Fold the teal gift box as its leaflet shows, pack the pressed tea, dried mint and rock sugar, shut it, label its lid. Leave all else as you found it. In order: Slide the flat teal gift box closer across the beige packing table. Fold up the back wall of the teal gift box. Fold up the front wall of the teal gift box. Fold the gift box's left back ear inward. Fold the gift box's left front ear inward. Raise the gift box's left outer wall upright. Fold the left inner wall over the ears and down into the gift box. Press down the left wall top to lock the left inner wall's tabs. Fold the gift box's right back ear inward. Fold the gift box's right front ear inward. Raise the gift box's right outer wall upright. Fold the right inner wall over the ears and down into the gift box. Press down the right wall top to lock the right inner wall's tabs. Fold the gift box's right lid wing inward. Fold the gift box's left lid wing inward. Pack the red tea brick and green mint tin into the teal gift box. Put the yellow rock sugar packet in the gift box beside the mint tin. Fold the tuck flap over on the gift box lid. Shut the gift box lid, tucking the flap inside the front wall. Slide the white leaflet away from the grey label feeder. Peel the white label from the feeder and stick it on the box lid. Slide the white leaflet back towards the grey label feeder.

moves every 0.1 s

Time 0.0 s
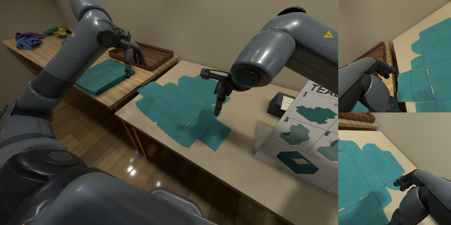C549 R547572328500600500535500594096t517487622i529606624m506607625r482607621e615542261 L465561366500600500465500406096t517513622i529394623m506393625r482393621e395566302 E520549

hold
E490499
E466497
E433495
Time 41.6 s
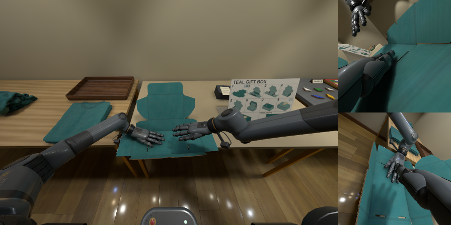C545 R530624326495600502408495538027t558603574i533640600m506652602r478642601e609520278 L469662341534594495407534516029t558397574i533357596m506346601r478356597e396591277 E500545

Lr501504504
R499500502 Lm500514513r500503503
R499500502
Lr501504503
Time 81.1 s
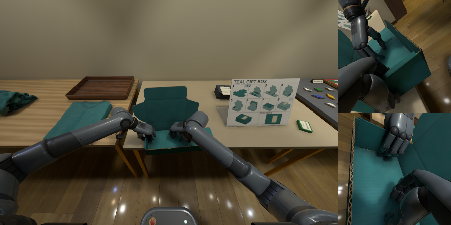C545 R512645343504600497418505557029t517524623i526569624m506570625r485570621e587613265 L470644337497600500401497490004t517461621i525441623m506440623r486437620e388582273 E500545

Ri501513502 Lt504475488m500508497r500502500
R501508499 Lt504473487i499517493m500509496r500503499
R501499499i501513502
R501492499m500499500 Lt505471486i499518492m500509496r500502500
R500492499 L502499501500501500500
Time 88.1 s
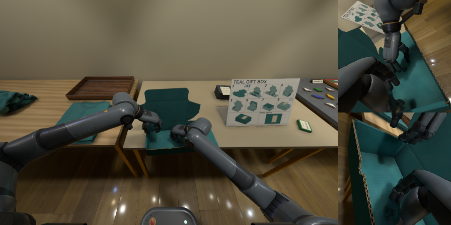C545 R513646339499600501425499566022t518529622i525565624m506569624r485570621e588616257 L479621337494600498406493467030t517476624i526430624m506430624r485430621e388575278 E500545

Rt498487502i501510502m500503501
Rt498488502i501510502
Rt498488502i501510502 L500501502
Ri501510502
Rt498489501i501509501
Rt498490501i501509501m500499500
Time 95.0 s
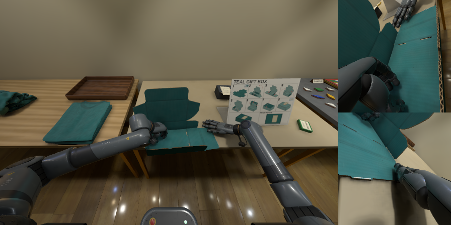C545 R578659356482597516426476562029t558603574i533644596m506655599r478645596e598612248 L488643338495600495430493429030t517476624i526430625m506430625r485430621e396592276 E500545

R501503486i500497503m500500501
R501502485
R501502485i500498502m500497503
R501502486i500499500m500497504
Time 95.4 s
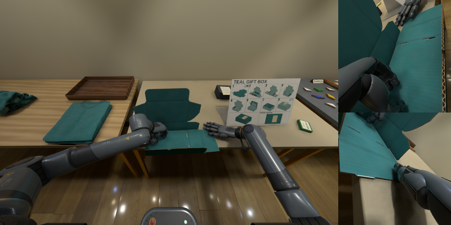C545 R578659350482597516426476562029t558603574i533643596m506655599r478645596e599612242 L488643338495600495430493429030t517476624i526430625m506430625r485430621e397592276 E500545

R501493491m500496504r500499501
R501479499m500496505
R500477503
R499488502m500501499
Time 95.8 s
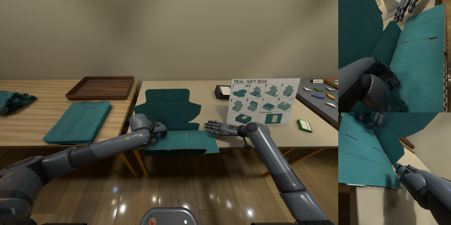C545 R578652350482597516425476562027t558603574i533642596m506651603r478644597e601611241 L488643338495600495430493429030t517476624i526430625m506430625r485430621e396592276 E500545

hold
R500500500
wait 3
R500499499 L499499499
hold
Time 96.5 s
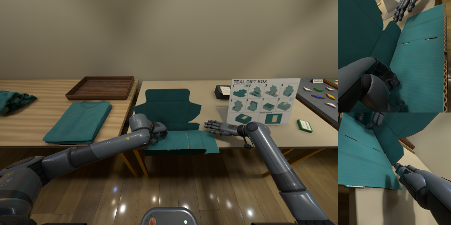C545 R578652349482597515425477562027t558603574i533642596m506653602r478644597e601611241 L488643338495600495430493429030t517476624i526430625m506430625r485430621e396592276 E500545

R500499499
hold
hold
L499506498500504500500
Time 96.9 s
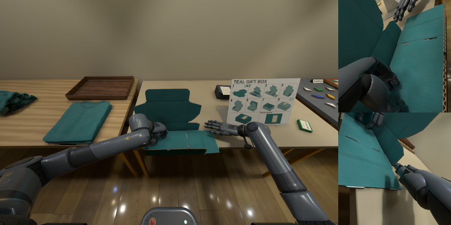C545 R578652349482597515425477562027t558603574i533642596m506653602r478644597e601611241 L488643338495600496429494430030t517476624i526430625m506430625r485430621e396592276 E500545

L499511497500507500500
L499513498
L499513499
L498513499499500501500
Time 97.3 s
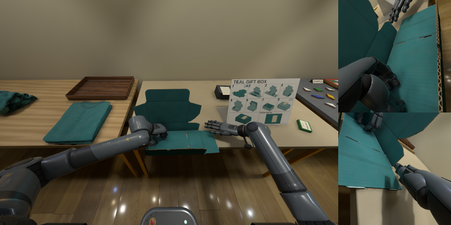C545 R578652350482597515425476562027t558603574i533642596m506653602r478644597e601611241 L488646338496600497425496434028t517476624i525432624m506431624r485430621e396592276 E500545

Li500497501
hold
hold
R501500497499493499500 Li500495502m500498501
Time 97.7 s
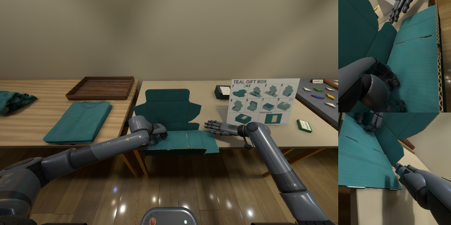C545 R578652349482597515425477561027t558603574i533642596m506653602r478644597e601611241 L488646338497600497425496434028t517476624i525433624m506431624r485430621e396592275 E500545

R502499494499485499500
R503498493499482499500 Li500494502
R503498493498482499500 Lm500498501
R503498493498482498500 Li501493502
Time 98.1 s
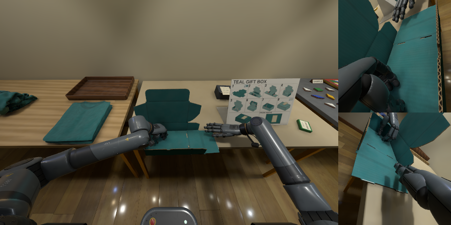C545 R579651346481598509411479540027t558603574i533642596m506653602r478644597e604608246 L488645339497600497425496434028t517476624i525433624m506431624r485430621e396592276 E500545

R503498493499482498500
R503499493499482498500 Li501492502m500498501
R502499495498482498500
R501499505498486498500 Li501491502m500498501
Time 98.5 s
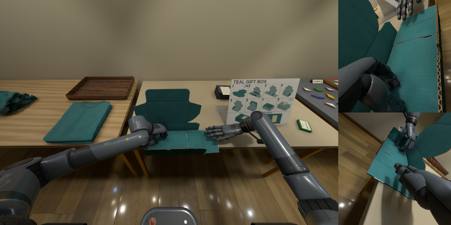C545 R580650343483598503403482515027t558603574i533642596m506653602r478644597e606604253 L488645339497600497425496434029t517476624i525432624m506430625r485430621e396592276 E500545

R499500518499491497500
R497502535499497496500
R495502547499502495500 Li501490502
R491502548499504495500
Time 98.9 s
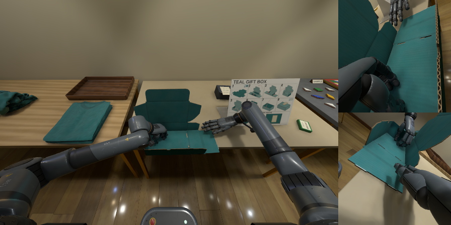C545 R579650358488599501401488512027t558603574i533642596m506653602r478644597e602601268 L488645338497600497425496434029t517476624i525432624m506430625r485430621e396592275 E500545

R484503539500504495500
R473504522 Li501489502
R466504503
R475502483500503500500
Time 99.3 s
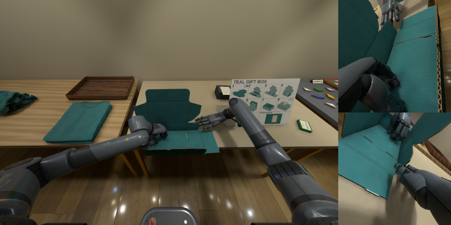C545 R568651363492600501402492515027t558603574i533642596m506653602r478644597e596600276 L488645338497600497425496434029t517476624i525432625m506430625r485430621e396592275 E500545

R491498470500506500500 Li501488501m500498500
R496497467500507501500i500501500
R492497469500507501500
R486497472500507500500 Li501488502
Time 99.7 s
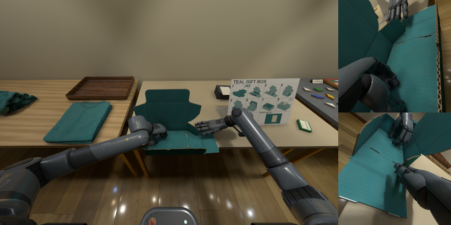C545 R564650350492600503404492526028t558603574i533643597m506653602r478644597e601606260 L488645338497600497425496434029t517476624i526431624m506430624r485430621e396592275 E500545

R481496472500507500500
R477496470500507501500 Li501487503
R475497468500507501500i500501499
R474499476500505500500 Lm500499501
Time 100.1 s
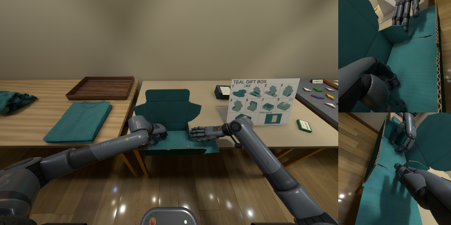C545 R555648337492600504407491536028t558603574i533643596m506652602r478644597e602609245 L488645339497600497425496434030t517476624i525431625m506428625r485430621e396592276 E500545

R473500485499503500500i500501498 Li501486502m500501500
R473501491499503501500i500499500m500501499
R476502494 Lm500502500
R499502505500499500500 Lm500501500
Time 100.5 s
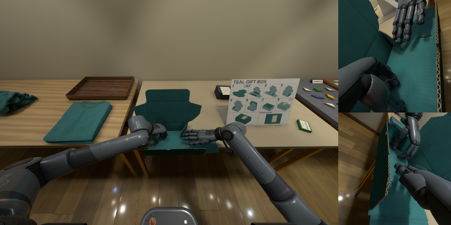C545 R544648332492600504408491539028t558603574i533642596m506653602r478644597e600612241 L488645338497600497425496434029t517476624i526431625m506430625r485430621e396592276 E500545

R523502517500496500500m500501499 Li501486501
R536503524500495500500 Li501486501
R537503526499495500500e504493521
R534504530499493500500m500501499
